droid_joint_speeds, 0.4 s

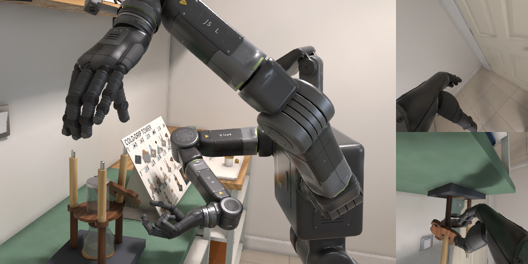R joints 93 5 -120 121 -13 -103 -33, 467 41 127, 88 -9 47, 43 57 -70, 29, tips 15 25 124, 23 69 126, 6 69 125, -10 40 66, -21 39 59. L joints 150 40 -110 51 74 -109 55, 519 482 467, 0 0 -100, -47 -88 0, 96, tips 15 12 123, 21 -106 124, 4 -106 125, -13 -107 122, -28 -104 102. Torso joints 204. Base. Camera 407 1069 597, -5 -97 -23, -100 4 6

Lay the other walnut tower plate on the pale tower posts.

[-0.04, 0.17, 0.17, -0.05, -0.04, 0.24, -0.16, 0.69, 0.000, 0.000, 0.000, 0.000, 0.000, 0.000, 0.000, 0.000, 0.000, 0.000, 0.000, 0.000, 0.000, 0.000, 0.000, 0.00, 0.01, 0.00, 0.01, 0.00, 0.00, 0.00, 0.00, 0.000, 0.000, 0.000, 0.000, 0.000, 0.000, 0.000, 0.000, 0.000, 0.000, 0.000, 0.000, 0.000, 0.000, 0.000, 0.002, 0.000, 0.000, 0.000]
